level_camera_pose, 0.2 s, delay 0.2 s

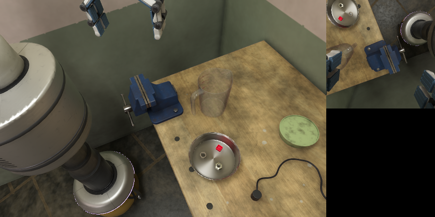R -106 277 408, 0 100 0, -97 0 25, 120. Camera 1574, -11 81 58, 99 13 0
R473569352500600500403500525120

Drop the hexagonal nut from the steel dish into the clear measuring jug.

R476572350500600500403500525080
